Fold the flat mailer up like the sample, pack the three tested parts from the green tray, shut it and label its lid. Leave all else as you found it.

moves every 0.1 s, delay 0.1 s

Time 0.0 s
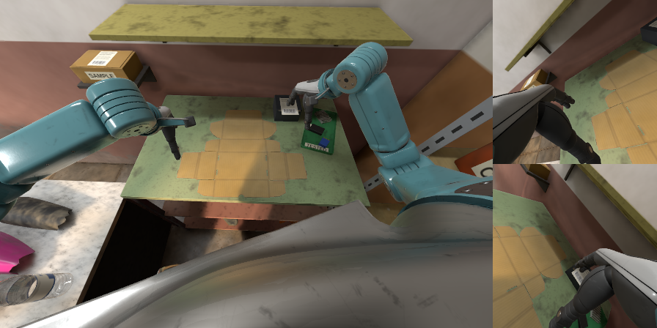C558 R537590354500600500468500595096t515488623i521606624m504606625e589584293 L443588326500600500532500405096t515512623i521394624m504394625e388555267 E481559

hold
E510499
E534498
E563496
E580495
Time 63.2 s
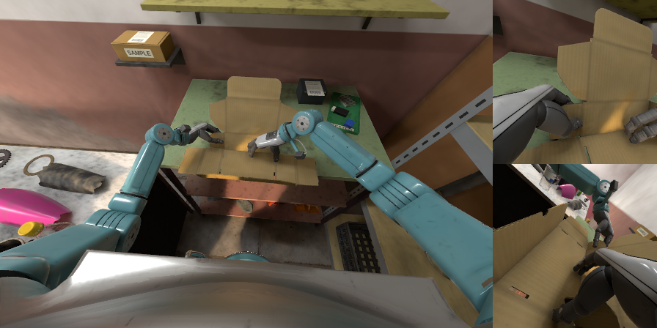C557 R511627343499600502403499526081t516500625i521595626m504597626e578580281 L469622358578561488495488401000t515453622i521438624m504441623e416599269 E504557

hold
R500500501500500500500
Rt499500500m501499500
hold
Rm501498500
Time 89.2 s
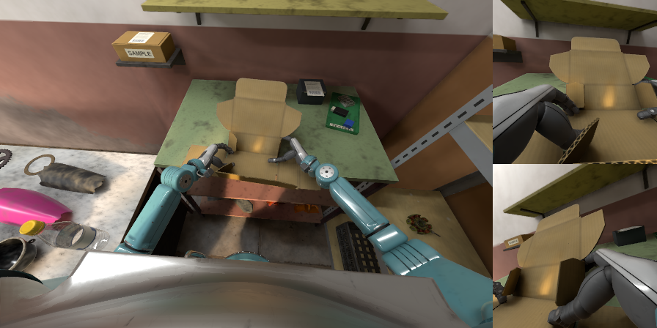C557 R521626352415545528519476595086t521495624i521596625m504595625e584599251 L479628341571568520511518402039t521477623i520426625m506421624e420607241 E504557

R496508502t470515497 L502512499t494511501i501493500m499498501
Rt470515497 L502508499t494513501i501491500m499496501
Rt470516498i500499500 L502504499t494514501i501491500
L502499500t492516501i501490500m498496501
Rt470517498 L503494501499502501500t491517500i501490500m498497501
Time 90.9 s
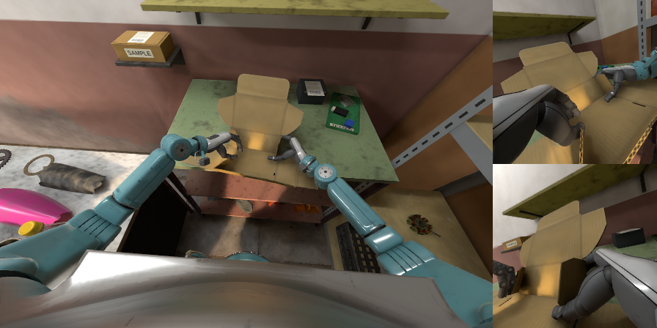C557 R521626353416543531521473594079t519502625i521597625m504595625e581600250 L485622342550586496450525417023t516466621i521431624m504424624e405596266 E504557

Rt473502496 L504500501505516508500t499512502i500496501m500500501
Rt473501496 L504501501505516508500t499512501i500497500m500500501
Rt473500496i500495501 L504502501505516509500t499514500i500495500m500497500
Ri500496501 L504502501505516509500t499515500
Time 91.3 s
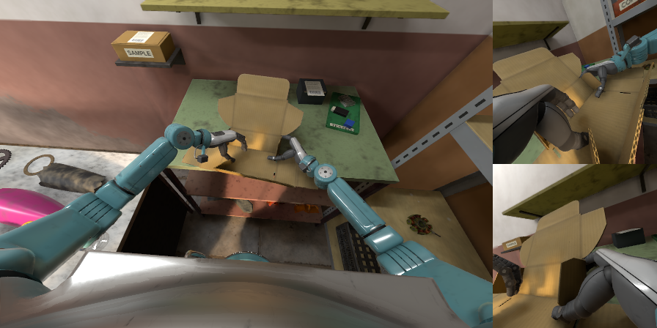C557 R521626353416543531521473594077t519502624i521593625m504595625e581600250 L486621342538592492429524434046t516482624i521422626m504421626e405592275 E504557

Rt473499496 L503502500504516509500t499516500
Rt473498496 L502504499504516508500t498515500
Rt473498496 L502504499505516508500t498515499
Rt474497496i501497501 L502505498505516509500t498514499
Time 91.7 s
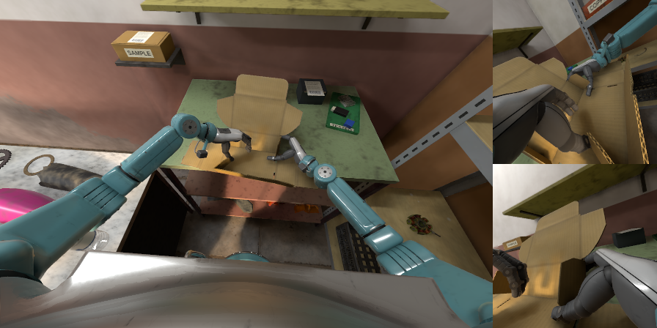C557 R520626353415543531521474594079t519500625i521593626m504595625e581600250 L488622342525597492413519454057t515488625i521417626m504416625e408587282 E504557

Rt472498495 L502504498504516509500t500512499
Rt472497495 L501505498504516509500
Ri500497501 L501505498505516509500t503508499
Rt474497496 L501506498505515508500t504505500
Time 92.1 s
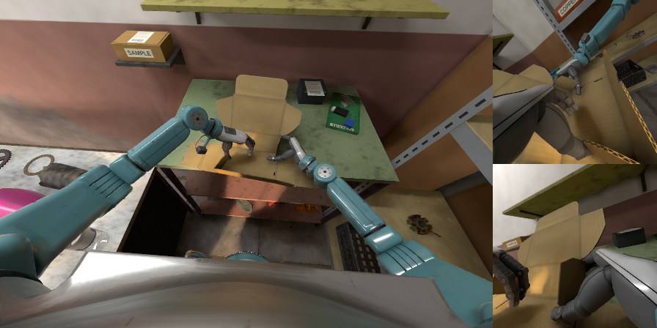C557 R520626353415544531521474594080t519500624i522594626m504595625e581600250 L488623342510599495403509478064t512496624i521417626m504416625e412583288 E504557

L500508500504513507500t505503500
Rt473497496 L499511502503510506500t505500500
L499512504501506503500t503497500
L500513503500502501500t500493500
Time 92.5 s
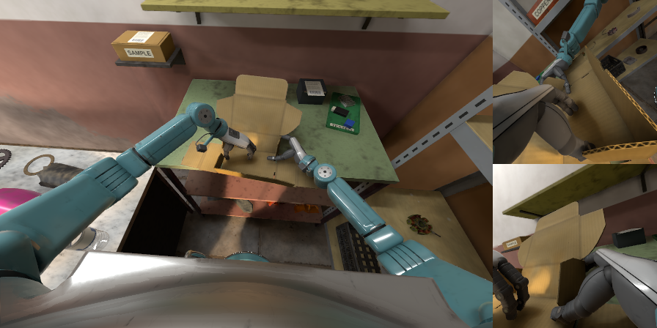C557 R520626353416544531521473594080t519500625i521595626m504595625e582600250 L488627342500600500400500497066t517498624i521417626m504416625e416581292 E504557

Rt473496495i500496500 L500510502t498493501
L499509501i500499500
Rt474495495i500497500 Lt499496500m500498500
Li500498500
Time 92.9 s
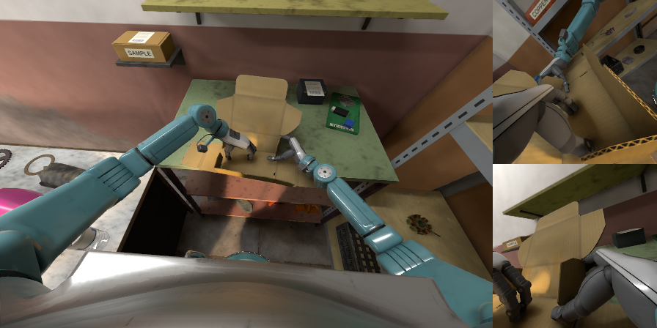C557 R520626353416544531521473594079t519500624i521594625m504595625e581600250 L488627343500600500400500497062t516493624i521417625m504417625e417581293 E504557

Rt473495495 Lt498495500
Lt498495500m500498501
Rt472495495i500499500 Lt498494500
L500509501t497494500
R500508497 Lt497494500
R500505498t471495494 Lt497494500
R500502498t471494494i500500501 Li499498500
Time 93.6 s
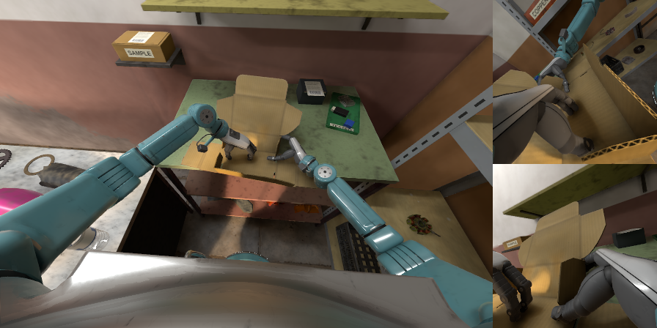C557 R520626353416544531521473594078t519501625i521594625m504595625e582600250 L488627343500600500400500497060t516491624i522417625m504417625e417581293 E504557

R500500499i501500501e507496501 L499509499500498500500t498494500m499498501
R500499499e508495502 L499509497500496500500m499497501
R500499499e507496502 L499510495500494501500
R500500500i503499500e505497502 L499510493499492501500
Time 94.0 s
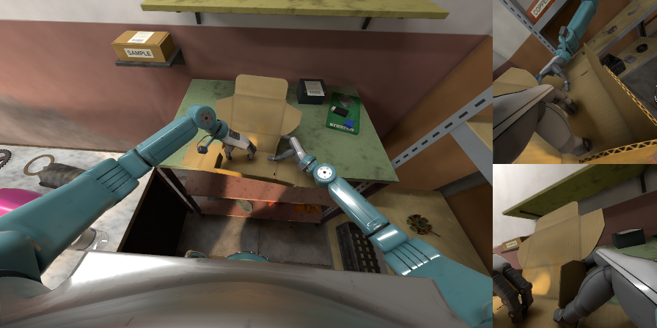C557 R520625353416544531521474594080t514500624i519595626m504595625e584598251 L488627342500600501400500493060t513490624i521416625m504416625e416581291 E504557

Re503498502 L499510491499491500500
Rt477495495 L500510489499492500500t504496500
Ri504500500 L500510489498493500500t506497501i501499501
Rt478496495 L500511490498494500500t507498501m501500501
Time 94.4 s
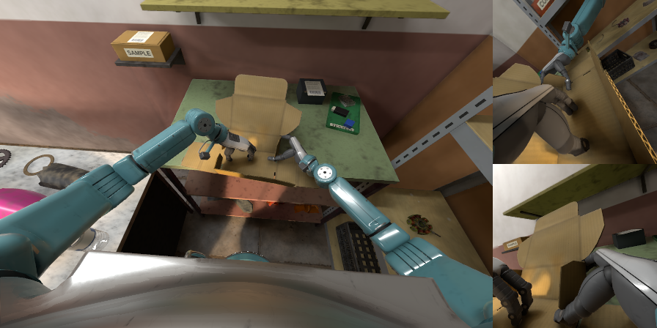C557 R520624352416544531521474594079t514500624i519594626m504595625e585598251 L488627340500600502402501482058t509487624i520415625m503415625e413583288 E504557

Ri505501500 L499514492498496501500t508500501
Rt479496495 L499516494t509500501i501501500
L499517495t510501501m501501501
Ri504502500 L498518495t510501501
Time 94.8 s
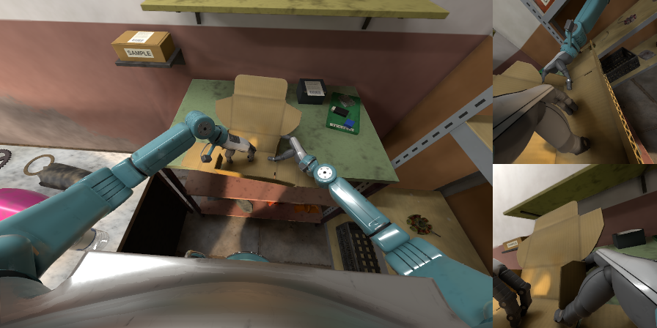C557 R520625352416544531521474594079t514500624i521594626m504595625e585598251 L488627339500600502403501478057t512487624i521415626m503415626e412584287 E504557

Rt480496496 L498518494t509502501m501501501
Rt479497496
Lt507502500m501501501
Li501500500
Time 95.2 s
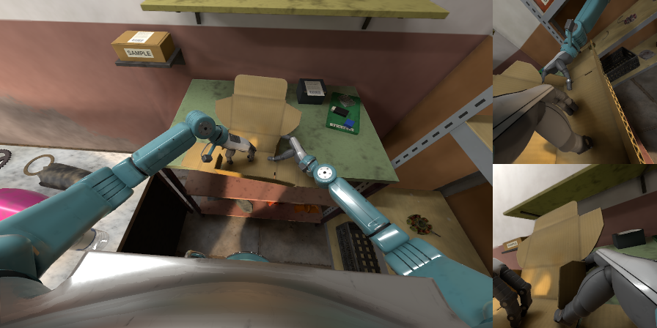C557 R520625352416544531521474594080t514500624i521595626m504595625e585598251 L488627339500600502403500477058t516489625i521416626m504416626e412584287 E504557

Rt480497496i503501499 Lt506502500
Rt481497496 Lt506502500
Lt506503500m502500500
R501504502 L497517494i500500499
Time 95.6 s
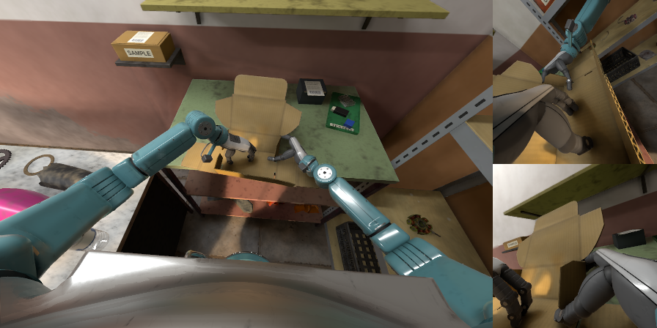C557 R520625352416544531521473594079t514501624i521594625m504595625e585598251 L488627339501600502403501477058t516489624i521416626m504416626e412584287 E504557

R501507502t482497497 L497515494
R501510501 L497511494t505503501
R500512501t481498497 L497505494t505504501
R499513500i501502500 L498500494m500501501
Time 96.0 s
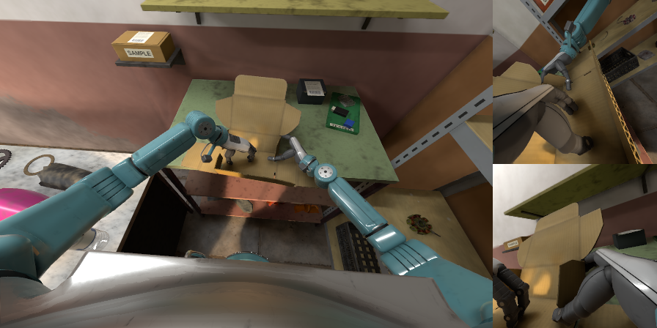C557 R520625353416544530520473594080t518499624i523595625m504595625e582599251 L488627338500600501402500478060t518490624i521416625m505415625e412584287 E504557

Rt478499496 L498495493499502500500i500500501
Rt476500496i499501500 L498495488499504500500t497499500
Rt474501496 L498499480500507499500t495498500m499500500
L499503477
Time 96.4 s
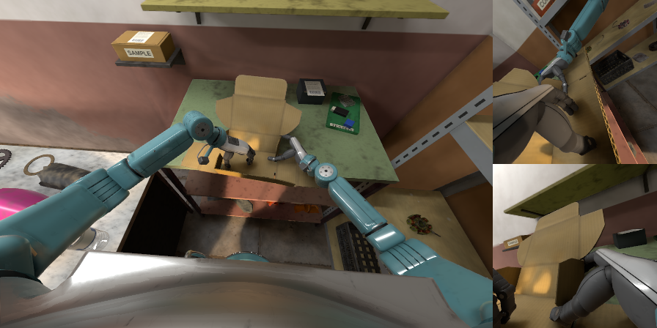C557 R521626353416545530519473594082t520499624i523596625m504595625e583599251 L487626332500600500401500484061t518492625i521416626m505416626e409585286 E504557

R498510498t475502497i499500500 L500503481500500500500
Rt477502498i499499501 L503502485499495500500
Ri499499501 L505502488499492500500
Rt478502498 L505502490499492500500
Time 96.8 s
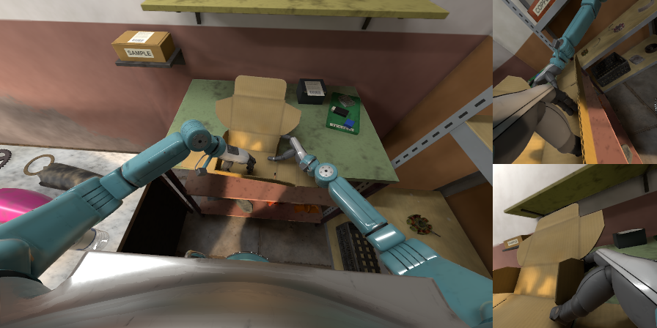C557 R521626353416545530519473594082t522499624i522596626m504595625e583599251 L488626325500600501402500479060t511491624i521416626m504416626e406587281 E504557

Rt476502498 L504502493499494500500t505499500
Rt474502497 L502501499
L500501506499500500500t506499500
Rt473503497 L499500516500502500500t507499500
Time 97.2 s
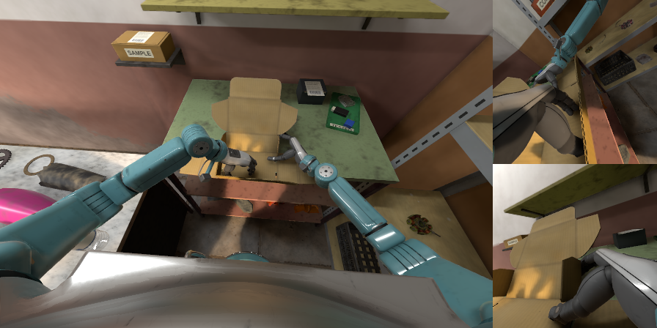C557 R521626353416545530519473594081t522499624i521596626m504595625e582599251 L489626324500600500403500474060t513491624i521416626m504416626e406588280 E504557

L498499527500504500500t504500500
Rt473503497 L497499534500505500500t499500500
Rt473503497 L497499536500505500500
Rt472503497 L497502529500504500500
